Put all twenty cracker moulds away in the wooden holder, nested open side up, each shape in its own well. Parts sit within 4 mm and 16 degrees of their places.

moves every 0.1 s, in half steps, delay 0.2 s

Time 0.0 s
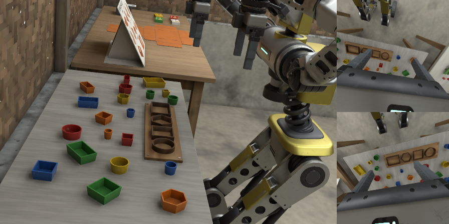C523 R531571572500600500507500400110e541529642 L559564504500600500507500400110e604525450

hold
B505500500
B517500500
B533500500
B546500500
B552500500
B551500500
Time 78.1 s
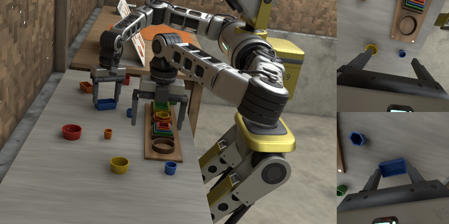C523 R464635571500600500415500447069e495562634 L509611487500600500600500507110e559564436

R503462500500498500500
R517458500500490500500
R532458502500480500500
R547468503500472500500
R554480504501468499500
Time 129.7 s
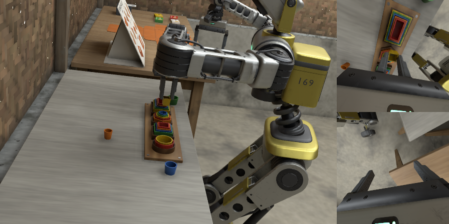C523 R556601672500600500402500520110e621571693 L515619552500600501599500515025e517563477

L501506414497508500500e558500425
L500510436499506499500
L500512459500506500500
L500508480
hold
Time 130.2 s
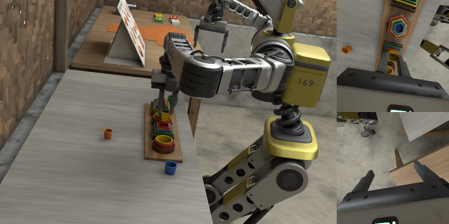C523 R557601672500600500402500520110e621571693 L515620530500600500600500508025e531565458

hold
hold
hold
L499510501
L497520500500498500500
L497528500
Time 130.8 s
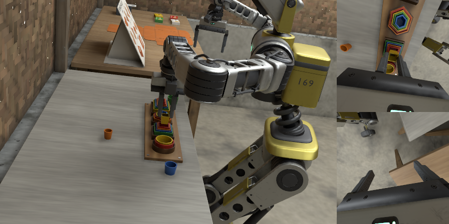C523 R556601672500600500402500520110e621571693 L515621528500600500600500507025e531565458

L500530500
L501524501
L500514500
hold
L500500500500500500510
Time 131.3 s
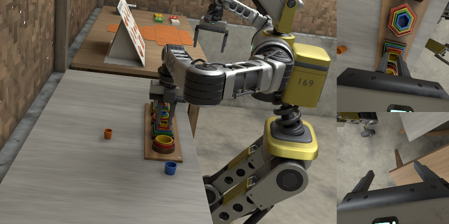C523 R556601672500600500402500520110e621571693 L515628528500600500600500507025e531568458

L500500500500500500505
hold
hold
hold
hold
L500496500
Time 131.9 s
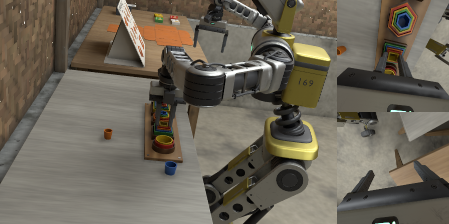C523 R556601672500600500402500520110e621571693 L515629528500600500600500507030e531568458

L500482503
L501470510
L503472541
L505482575500500500526
L509492594e434488588
L510498598e440488591
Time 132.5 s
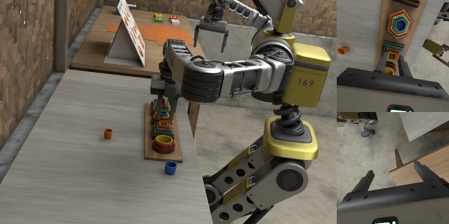C523 R557601672500600500402500520110e621571693 L515623535500600500600500507030e524566465

L510500598
L509500599
L509498599
L508500598
L508500598
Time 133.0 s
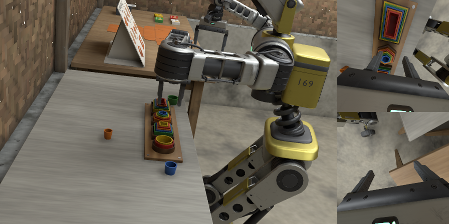C523 R556601672500600500402500520110e621571693 L518622559500600500600500507056e513564487

L509500599
L509504599
L509510596
L508518586
L507528571
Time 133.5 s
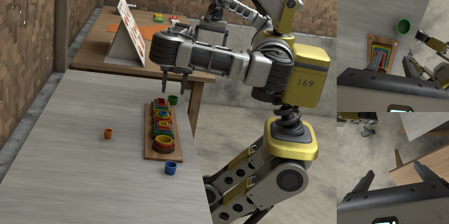C523 R556601672500600500402500520110e621571693 L521623589500600500600500507056e509565521

L503532544
L501528521
L500516506
hold
hold
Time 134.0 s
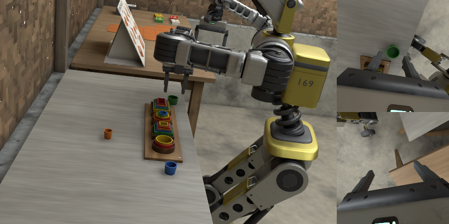C523 R556601672500600500402500520110e621571693 L523630603500600500600500507056e511569532

hold
L499512501
L499522501
L500522500
L500516500
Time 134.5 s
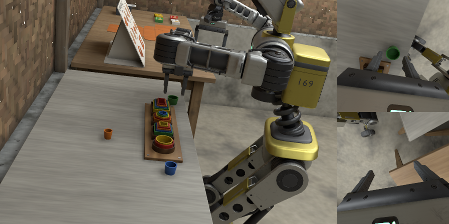C523 R556601672500600500402500520110e621571693 L523631603500600500600500507056e511570532

L500510500
hold
hold
L500500500500500500482
hold
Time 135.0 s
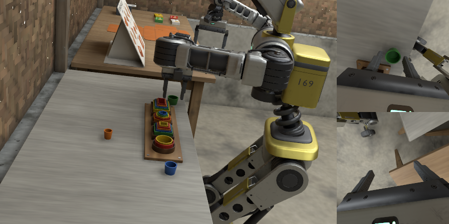C523 R556601672500600500402500520110e621571693 L523635603500600500600500507056e512572532

hold
hold
L500498500
L500482500500500500497
L500462497500500500497
L499442482500500500497
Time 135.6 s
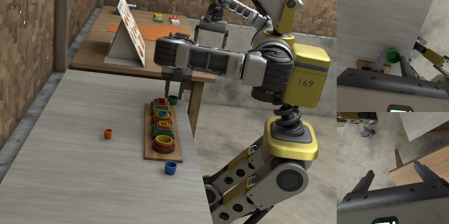C523 R556601672500600500402500520110e621571693 L523635603500600500600500507041e511571532

L497430462499500499497
L496444435499500499497
L496468412500500500497
L495486402500500500497
L495496399500500500497e501492397
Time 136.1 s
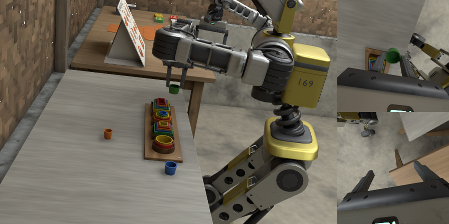C523 R556601673500600500402500520110e621571693 L522620592500600500600500507041e509563518

L494500398499500499497e509494400
L494500398e517500396
L494502398e526500397
L495500399e535500398
L495500399
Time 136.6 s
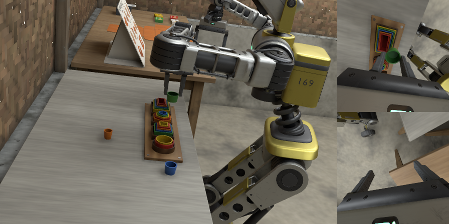C523 R556601673500600500402500520110e621571693 L520619564500600500600500507041e512562489

L495500399
L495502399
R500500500 L494500398
L494500398
L494504401
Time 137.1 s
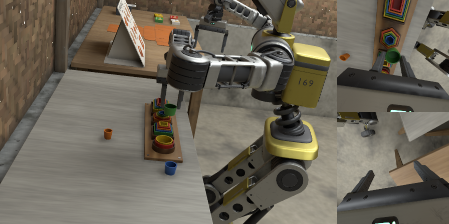C523 R556601672500600500402500520110e621571693 L518619536500600500600500507041e528565461

L495508408
L498512419
L499516443
L497518467
L498512486500500500497
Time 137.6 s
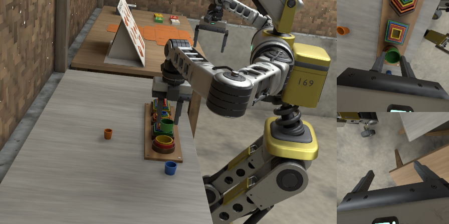C523 R556601672500600500402500520110e621571693 L517621511501600500600499507041e548568445

L500504497500500500497
L500500500499500501497
L499500501499500501497
L500500500500500500497
L500500500500500500497
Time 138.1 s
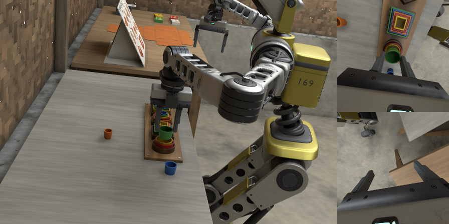C523 R556601672500600500402500520110e621571693 L516623508500600499600500507041e550568445

hold
L500500500500500500497
L500500500501500499497
L500500500500500500497
L500502500500500500497
L501510501500500500497
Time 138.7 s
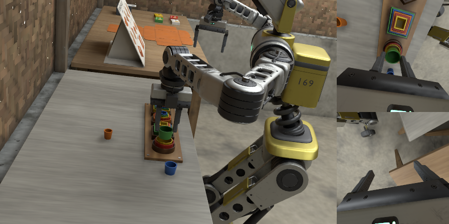C523 R556601672500600500402500520110e621571693 L516623508500600500600500507041e550568445

L500520500
L500528500500500500497
L500532500
L500524500501500501497
L500514500501500501497
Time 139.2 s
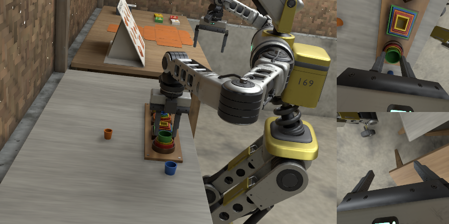C523 R556601672500600500402500520110e621571693 L516629508500600500600500507041e550570445

L501506499500500500497
L500500500500500500505
hold
L500496500
L500484500
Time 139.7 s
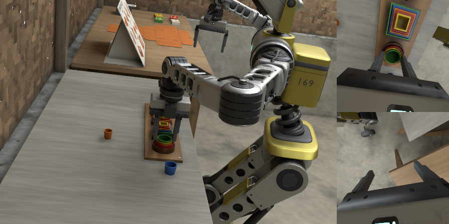C523 R556601672500600500402500520110e621571693 L516631508500600500600500507046e550570444

L502470493500498500500
L508472465500494500500
L514482434500488500503
L518492414500482500500
L518500411500480500500
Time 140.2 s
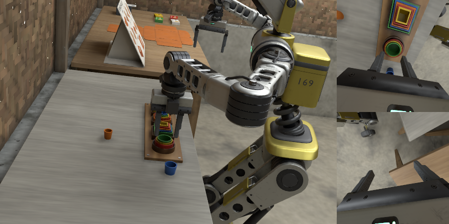C523 R556601672500600500402500520110e621571693 L518625500500600500599500512049e559569441

L517510420499480499500
L514520434499480499500
Re501500499 L509526458500484500500e540506498
L505524479500488500500
L502514493
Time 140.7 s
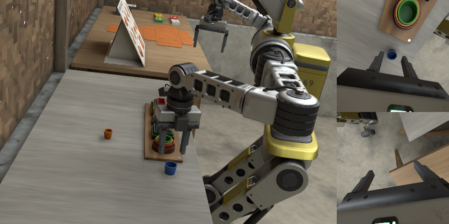C523 R556601672500600500402500520110e621571693 L522628481500600501595500530049e579569437

L501506499
hold
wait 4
L501500501500498500500
hold
L500500500
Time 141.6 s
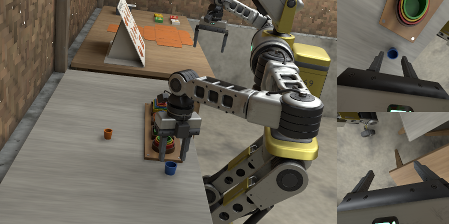C523 R556601672500600500402500520110e621571693 L522630480500600500595500533049e579569437

hold
L500502500
L500510500
L499518499
L499520499
L500518500
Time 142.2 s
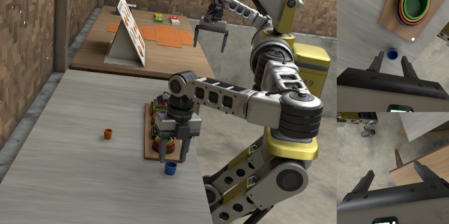C523 R556601672500600500402500520110e621571693 L522632480500600500594500533049e579569437

L500512500
hold
hold
L500500500500500500481
hold
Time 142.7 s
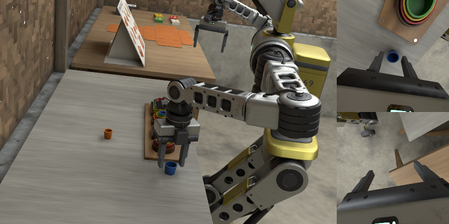C523 R556601672500600500402500520110e621571693 L522635480500600500594500533049e579569437

hold
hold
L500496500
L500482500500500500497
L500462503
L497444520
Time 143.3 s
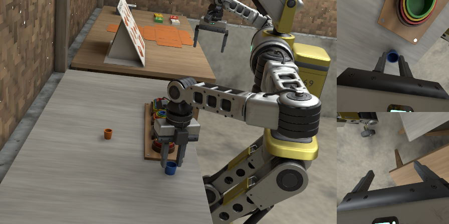C523 R556601672500600500402500520110e621571693 L522634480500600500594500533032e579569437

L491434539
L486452566
L482478586
L481494590
L482502583500500500500e412494529
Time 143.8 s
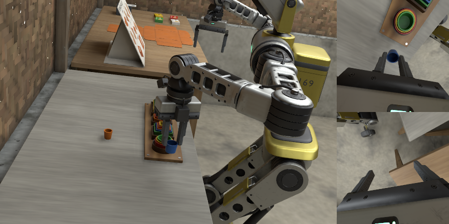C523 R557601672500600500402500520110e621571693 L520621491500600500594500533032e566569439

L487508559e436492525
Re499506501 L492510538e459492515
L497506517e481496509
L497500506e496502501
L500500500
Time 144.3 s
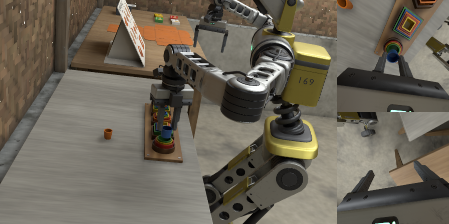C523 R556601672500600500402500520110e621571693 L516622508500600500594500533032e550567445

hold
hold
hold
L500510500
L500522500
L500530500
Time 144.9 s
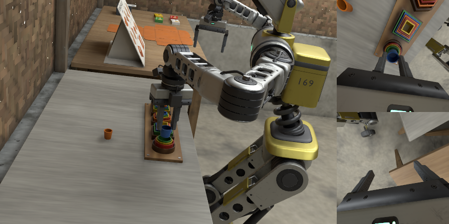C523 R556601672500600500402500520110e621571693 L516623508500600500594500533032e550568445

L500530500
L500524500
L500514500
hold
L500500500500500500506
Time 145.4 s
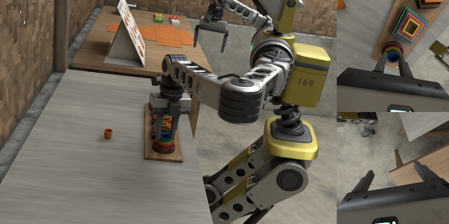C523 R556601672500600500402500520110e621571693 L516630508500600500594500533032e550569445

hold
L500496500
L497482500
L490470501
L457472507
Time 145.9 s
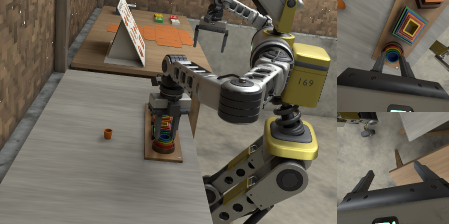C523 R556601672500600500402500520110e621571693 L516628508500600500594500533038e550569445

L423482515
L408492519
L403498520
L402502519e441496545
L402508519e445496547
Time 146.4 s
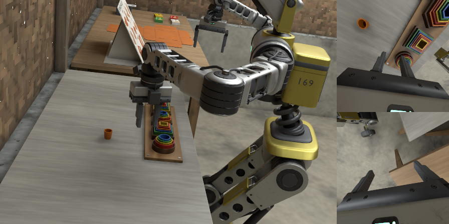C523 R556601672500600500402500520110e621571693 L497623513501600500594499533038e537568453

L410516516e451498550
L425524514
L450526509
L474528505
L489518500
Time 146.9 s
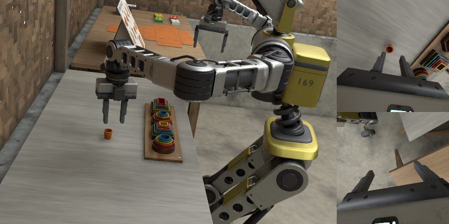C523 R556601673500600500402500520110e621571693 L475628517501600500594499533038e525568465

hold
hold
hold
L500510500
L500520500
L501522499
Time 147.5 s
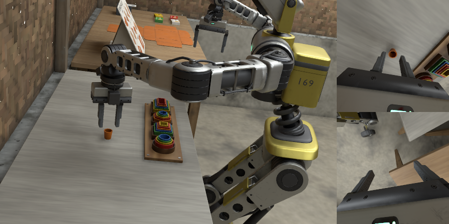C523 R556601672500600500402500520110e621571693 L474630517500600500594500533038e524570466

L500518500
L500512500
hold
hold
L500500500500500500483
